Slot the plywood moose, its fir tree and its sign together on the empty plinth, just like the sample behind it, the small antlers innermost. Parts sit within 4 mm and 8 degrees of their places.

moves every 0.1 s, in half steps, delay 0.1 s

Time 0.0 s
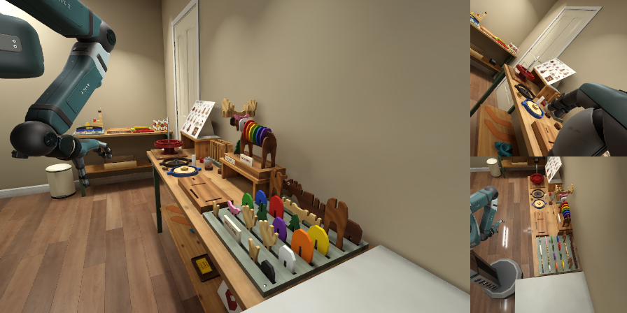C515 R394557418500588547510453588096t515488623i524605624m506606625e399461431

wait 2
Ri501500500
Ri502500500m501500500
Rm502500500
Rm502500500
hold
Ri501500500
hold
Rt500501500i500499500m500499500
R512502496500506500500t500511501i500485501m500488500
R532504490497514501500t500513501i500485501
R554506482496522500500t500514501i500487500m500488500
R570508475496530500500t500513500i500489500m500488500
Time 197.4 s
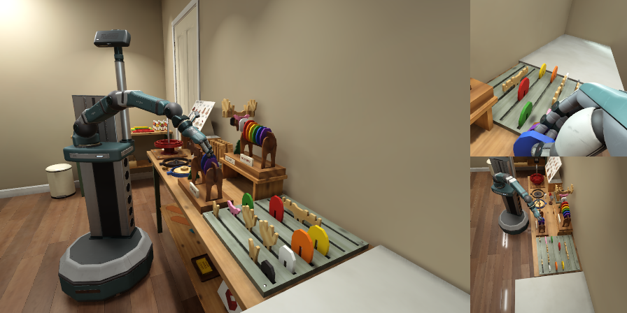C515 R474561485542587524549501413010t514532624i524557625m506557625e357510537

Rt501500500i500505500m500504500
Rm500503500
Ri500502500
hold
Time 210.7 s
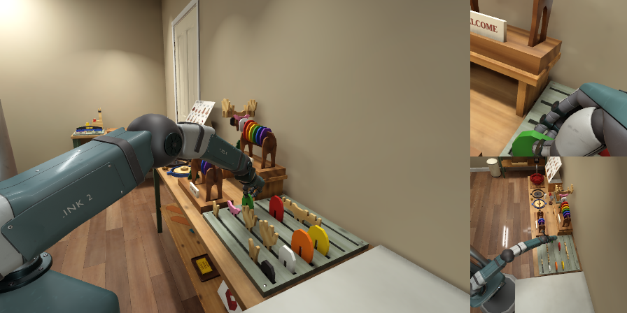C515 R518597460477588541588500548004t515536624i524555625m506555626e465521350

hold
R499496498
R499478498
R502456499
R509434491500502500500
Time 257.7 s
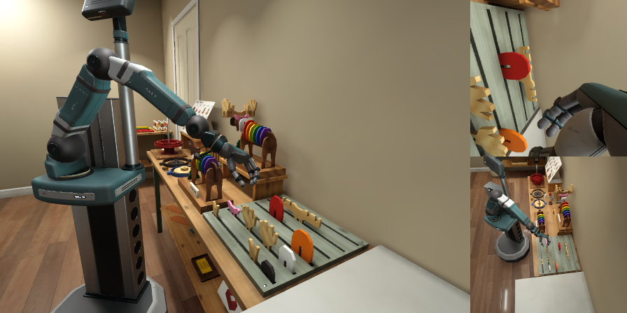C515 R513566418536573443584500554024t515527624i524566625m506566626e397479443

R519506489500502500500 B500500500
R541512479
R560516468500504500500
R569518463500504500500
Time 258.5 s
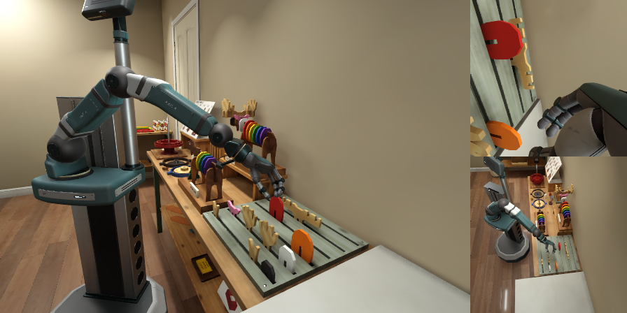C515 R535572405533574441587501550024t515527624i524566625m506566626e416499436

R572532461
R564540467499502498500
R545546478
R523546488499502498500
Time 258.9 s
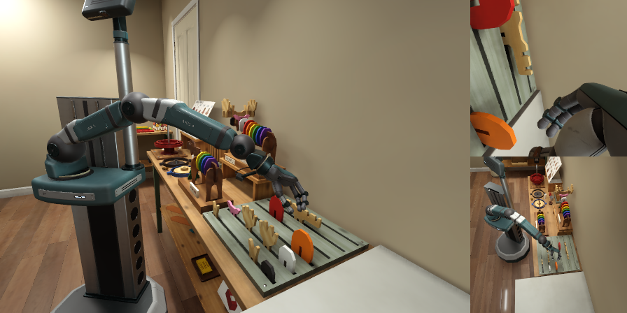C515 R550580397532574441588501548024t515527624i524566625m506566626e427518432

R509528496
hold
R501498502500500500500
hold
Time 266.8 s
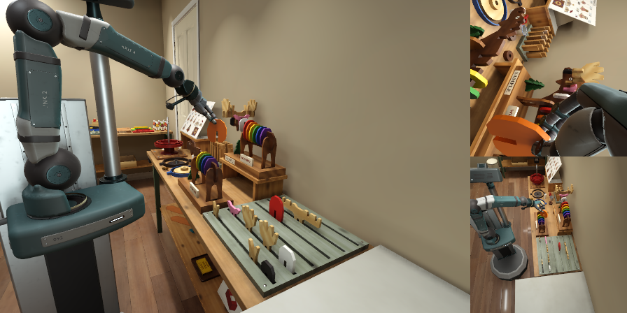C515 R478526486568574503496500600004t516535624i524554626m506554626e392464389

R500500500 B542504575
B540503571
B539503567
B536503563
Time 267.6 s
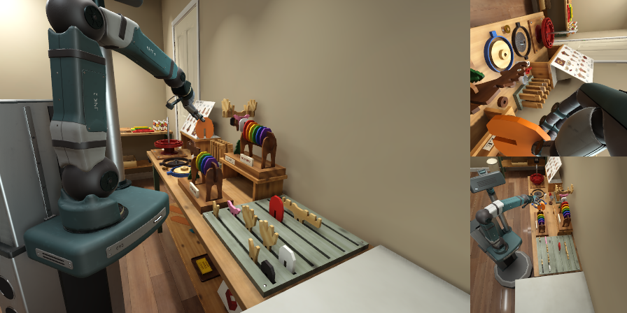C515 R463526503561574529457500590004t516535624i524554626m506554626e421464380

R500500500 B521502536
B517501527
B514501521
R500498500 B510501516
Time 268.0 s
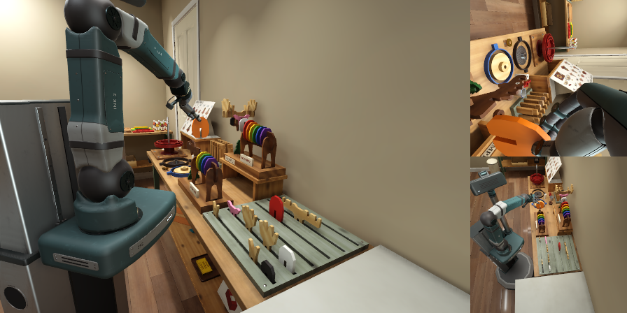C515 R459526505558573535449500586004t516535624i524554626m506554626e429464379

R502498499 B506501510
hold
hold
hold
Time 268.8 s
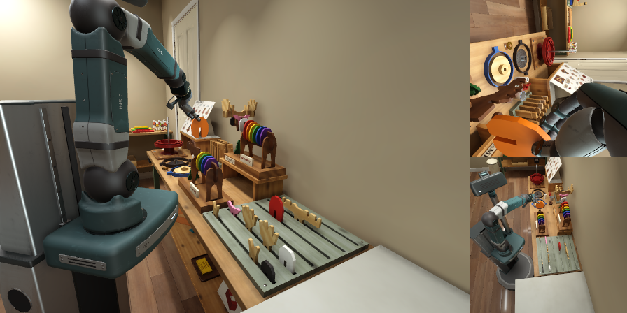C515 R458526506558573536447500585004t516535624i524554626m506554626e431464379

hold
R504518495500502500500
R508538493501504502500
R511552491501504502500
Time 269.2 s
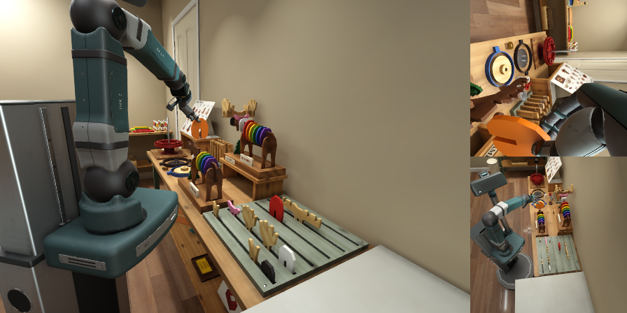C515 R459530505558574535448499586004t516535624i524554626m506554626e431464380

R511554491501504502500
R508550493501504502500
R504540495
R501522497
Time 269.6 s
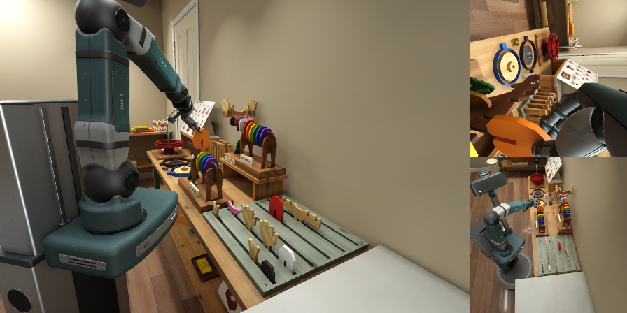C515 R461540504558574534450498587004t516535624i524554626m506554626e431464382

hold
R500500500
hold
hold
R502504499
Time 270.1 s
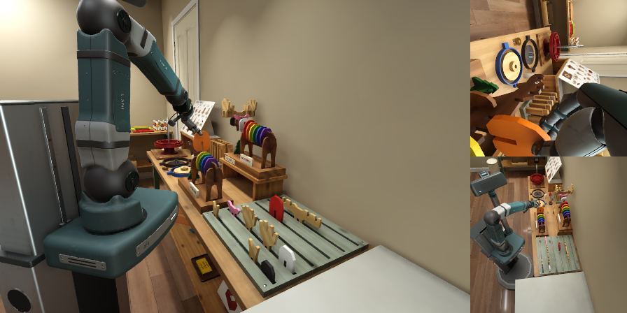C515 R461541504558574534450498587004t516535624i524554626m506554626e431464383

R502508499502500499500
R502510499
R499512498
R499514498
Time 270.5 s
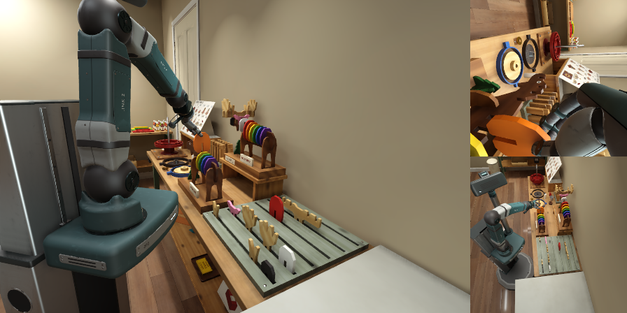C515 R461544504558574535450498587004t516535624i524554626m506554626e432464384

R500516500
R500520500t500511496m500495497
R500524500
R500526500
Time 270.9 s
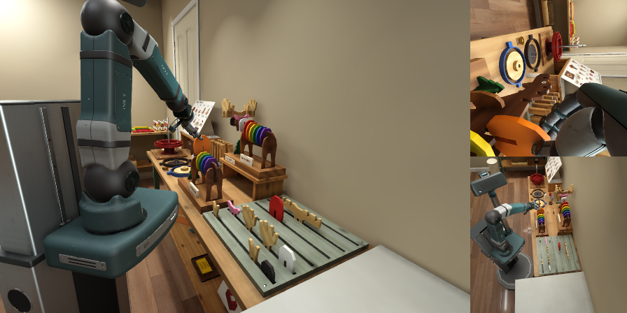C515 R461548504558574535450498587004t515535624i524554626m507555626e432465386

R500526500
R499520498
R499514498
R500512500
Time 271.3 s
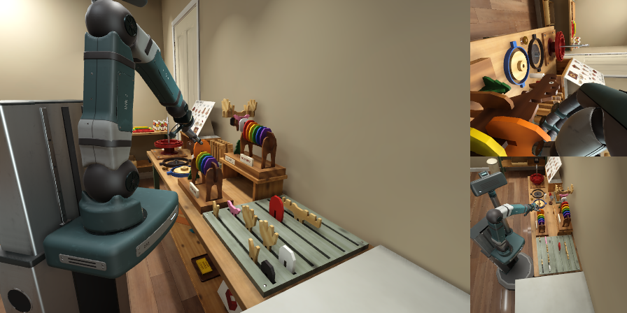C515 R461553503558574535450498587004t515535624i524554626m507555626e433465388

R500510500
hold
R500500500
hold
R500500500t502511497
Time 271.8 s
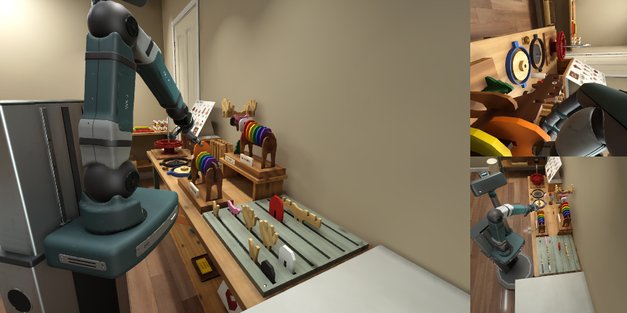C515 R461554504558574535450498587004t515535624i524554626m507555626e433465389

R500502500
R499510498
R499522498
R500526500
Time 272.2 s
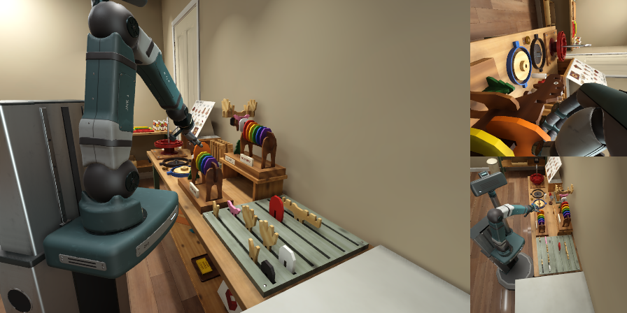C515 R461556504558574535450498587004t515535624i524554626m507555626e433465390

R500528500
R500522500
R500516500t501509498i499495498m500497499
R500508500t500503499i500498499m500499499
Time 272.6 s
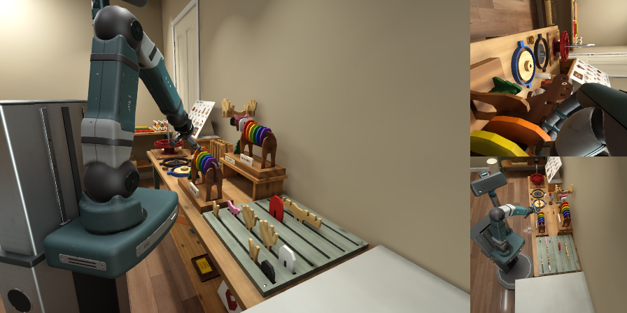C515 R461561504558574535450498587005t515535624i524554626m507555626e434466394

Rt500499500i500501500m500501500
Rt500497500i500503500m500503500
Rt500495500i500505500m500505500
hold
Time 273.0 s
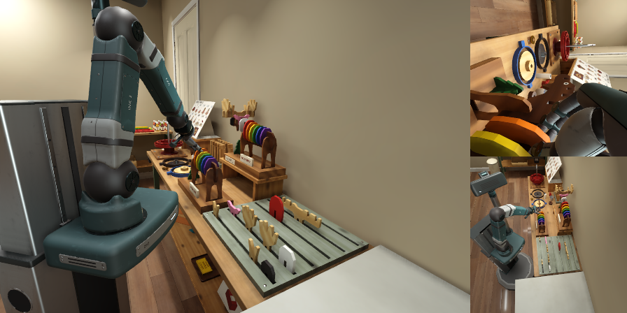C515 R461562504558574535450498587011t515532625i524557626m507558626e434466394

Rt500499500i500506500m500504500
Rt500502500i500504500
Ri500502500
hold
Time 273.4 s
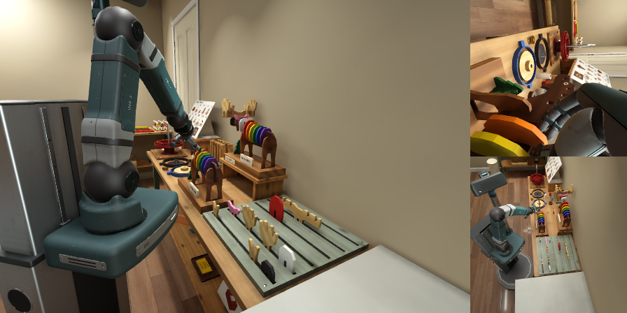C515 R461562504558574535450498587015t515532625i524562626m507562626e434466394

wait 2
R500496500t500496500i500504500m500505500
R502478499
R504456503t500496500
R520442516498504501500
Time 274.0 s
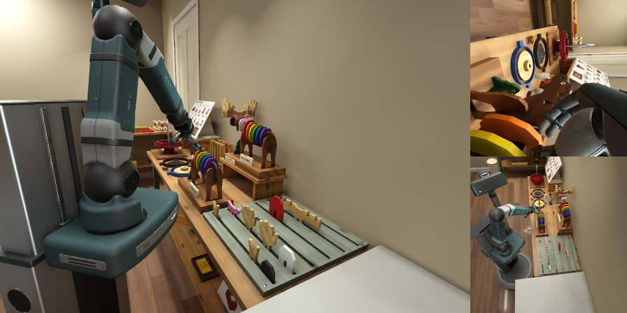C515 R462557504558574535451498587023t515528625i524566626m507566626e433466391

R540438535497508504500
R560448554496512505500
R572460563496514505500
R575470566497514504500
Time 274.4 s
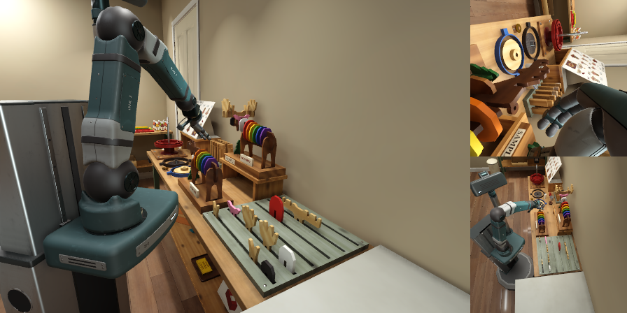C515 R473546514558576528458499591024t515527625i524566626m507567626e436467397

R574474564497514504500
R568478556497512504500
R555482545497510504500
R532490525
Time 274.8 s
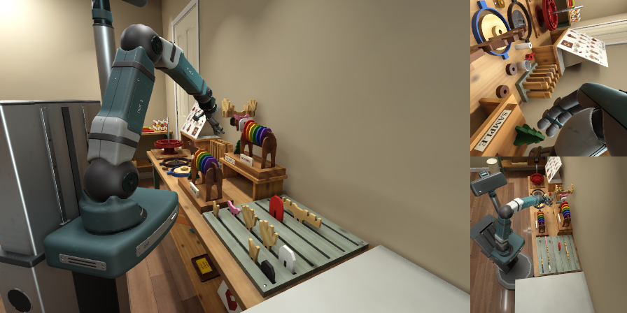C515 R487541527557579520466500594024t515527625i524566626m507567626e442472409

hold
hold
hold
R500500500 B499500499
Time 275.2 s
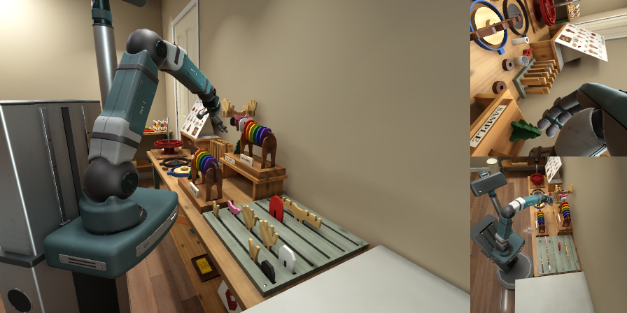C515 R489540527558579520467500594024t515527625i524566626m507567626e442473410

B497500494
B493500485
B488500475
R499500498 B483500466
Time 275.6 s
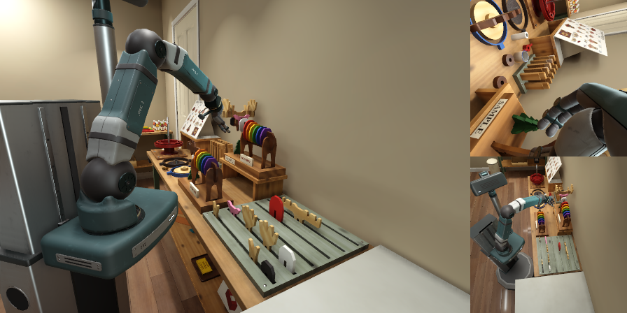C515 R495541524559579517472500596024t515527625i524566626m507567626e441473409

R499500498 B479501459
R502500499 B475501451
B473501445
B470501440
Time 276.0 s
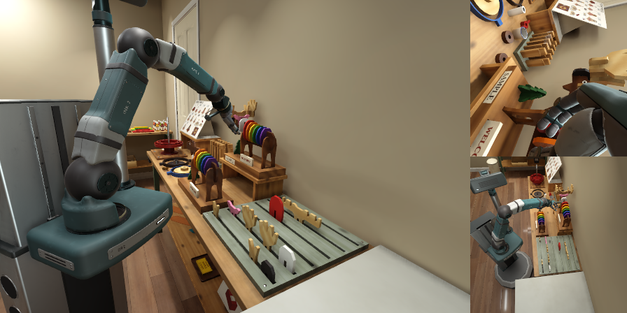C515 R508541511561579507489500599024t515527625i524566626m507567626e436473408

B468501434
B467501430
R501498499 B467501428
B468501427
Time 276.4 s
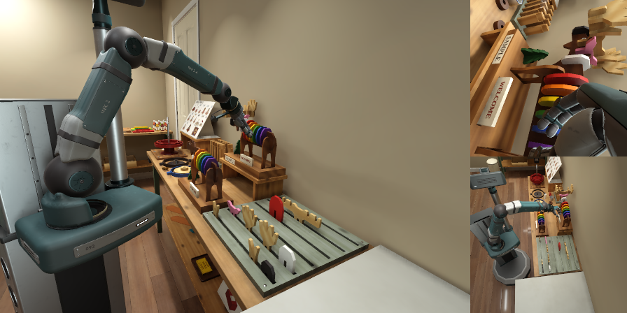C515 R521541492561579493511500599024t515527625i524566626m507567626e428473407

B469502428
B470501431
B472501438
B475501444
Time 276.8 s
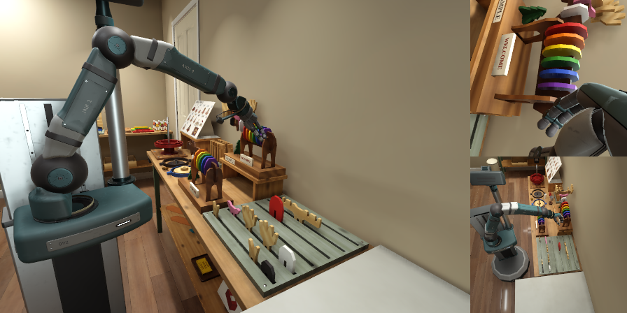C515 R530540471558579480532500595024t515527625i524566626m507567626e421473407

R501500498 B479501451
R500500500 B483500461
B488500471
R500500500 B492500479
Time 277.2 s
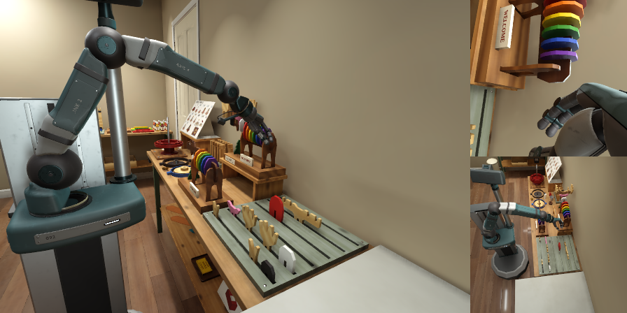C515 R533540458555579473543500590024t515527625i524566626m507567626e417473409

B496500488
R500500500 B495500493
R499500502 B489500490
B479500484
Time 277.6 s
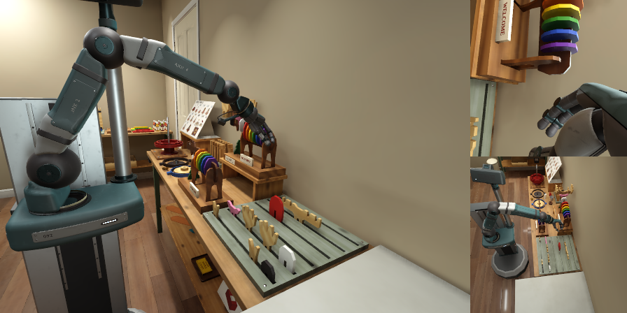C515 R533541456554579472546500589024t515527625i524566626m507567626e416473410

B469500479
R498500500 B460501475
B453501469
B447501465
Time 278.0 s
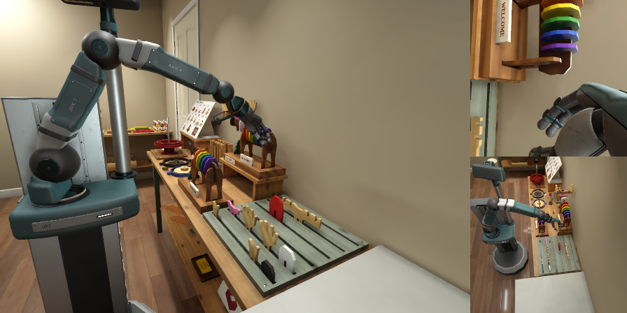C515 R528541457552579467553500585024t515527625i524566626m507567626e408473421

B441502461
B437502456
B434503454
B433503453
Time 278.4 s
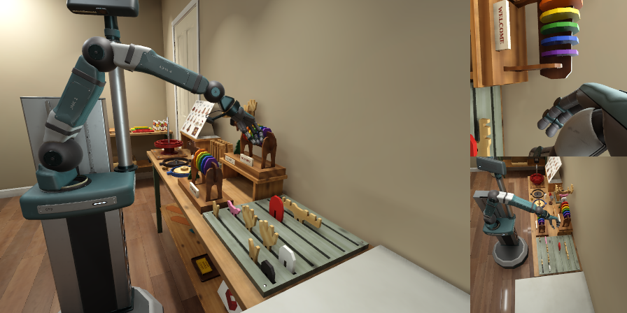C515 R520541461547579461564500577024t515527625i524566626m507567626e396473440

R500500498 B432503454
B433503455
B435503455
B439502458
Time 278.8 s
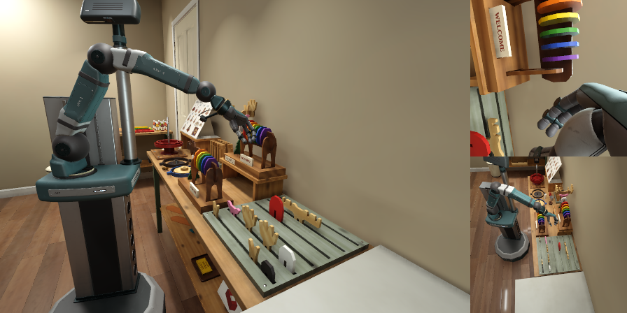C515 R513540465541579455574500567024t515527625i524566626m507567626e387473463

B444502462
B450502465
B457502469
B465501476
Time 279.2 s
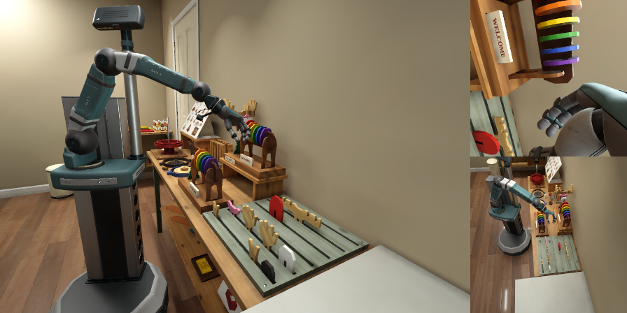C515 R507540469536579450581500559024t515527625i524566626m507567626e382473481

B473501483
R500500500 B482501489
B491500495
hold
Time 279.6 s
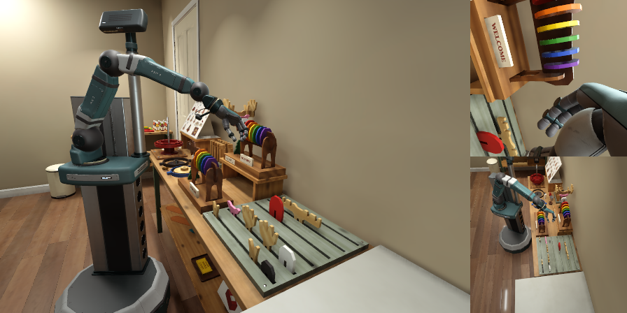C515 R505541472534579449583500556024t515527625i524566626m507567626e380473488

hold
hold
hold
hold
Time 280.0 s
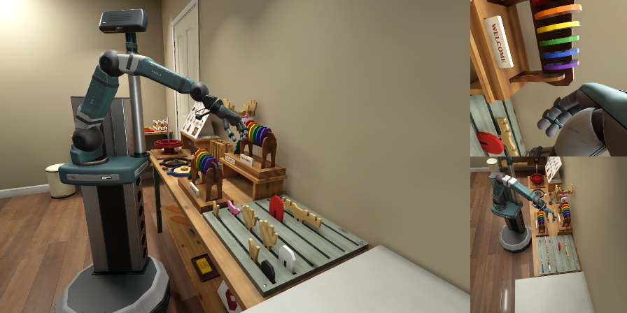C515 R505541472534579449583500556024t515527625i524566626m507567626e380473488

hold
hold
hold
R520518489500502500500
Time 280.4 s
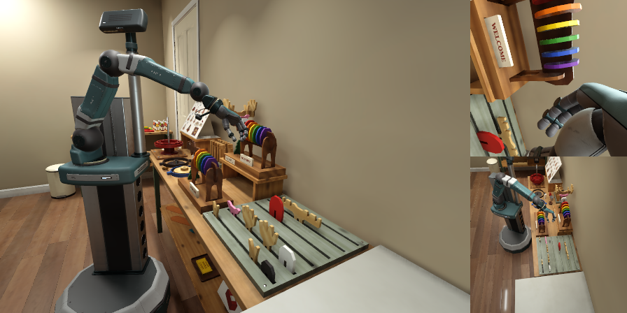C515 R505541472534579449583500556024t515527625i524566626m507567626e380473488

R541538475500504500500
R559554466500504500500
R568560459500506500500
R571564456499506498500
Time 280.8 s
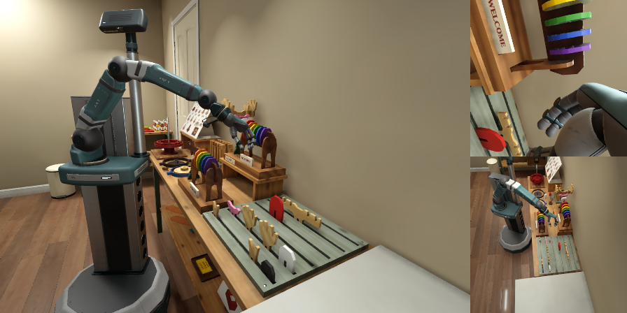C515 R517551465532579448585501553024t515527625i524566626m507567626e394481485

R573568456499506498500
R573568456
R572570458499504498500
R568574459499504498500
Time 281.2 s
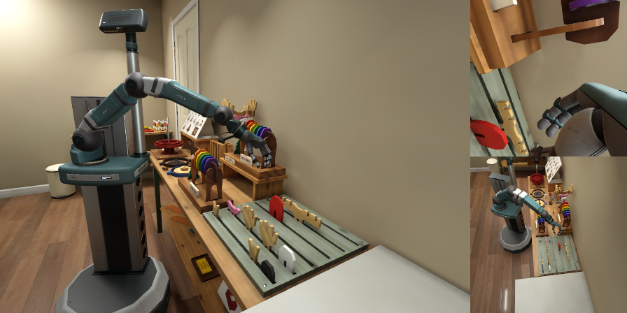C515 R533566455530579447587500549024t515527625i524566626m507567626e410497480

R561576463499504498500
R541572477
R524562488
R509534494
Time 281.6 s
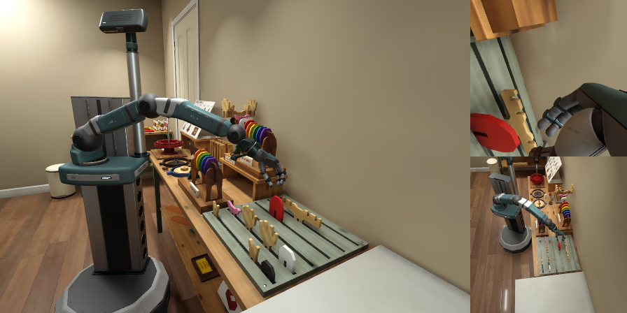C515 R542582449529579446588500547024t515527625i524566626m507567626e419514477

R501512498500500500500
hold
hold
R501520502
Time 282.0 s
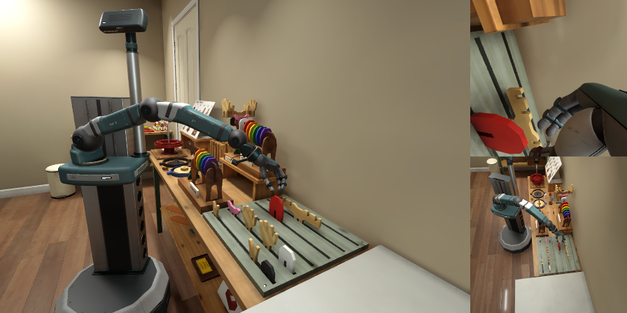C515 R543583449529579446588500547024t515527625i524566626m507567626e420515477

R501542502
R500548500
R500538500
R498522501
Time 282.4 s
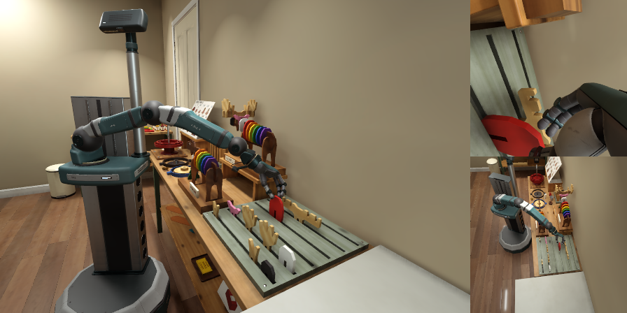C515 R543592449529579446588500547024t515527625i524566626m507567626e422520476

hold
hold
hold
Rt500507500i500494500m499494500
hold
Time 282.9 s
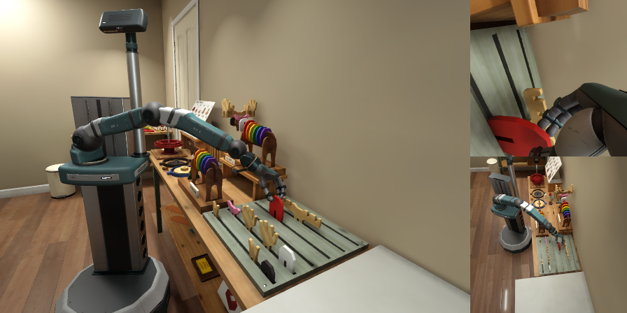C515 R543593449529579446588500547022t515528625i524565626m507566626e422520476

Rt500506500i500494500m500494500
Rt500505500i500493500m500494500
Rt500505500i500494500m500494500
Rt500505499i499493499m500494499
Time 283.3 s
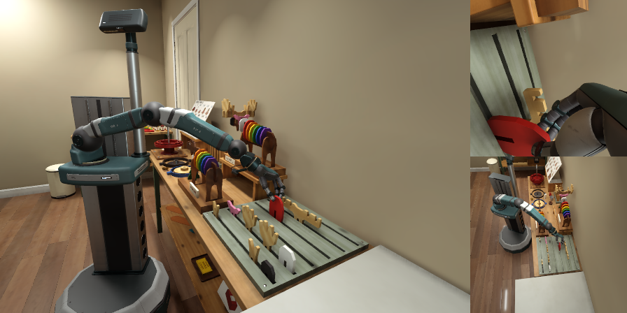C515 R543593449529579446588500547007t515535625i525557626m506557626e422520476

Rt500502499i499497499m500498499
Rt501506498i499496499m500498499
Rt501511497i499495498m500496498
Rt501513496i499494498m500495498
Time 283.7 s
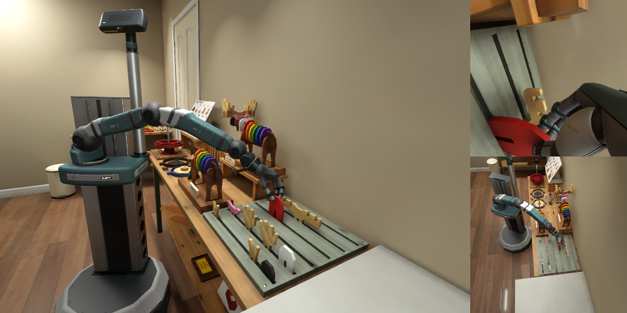C515 R543593449529579446588500547005t515536625i524555626m507556626e422520477

hold
Rm499495497
hold
hold
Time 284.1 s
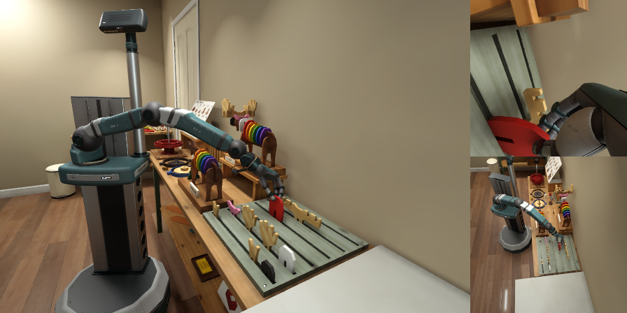C515 R543593449529579446588500547004t515536624i525556626m506556625e422520477

hold
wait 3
R500488500
R500468500
R493446504
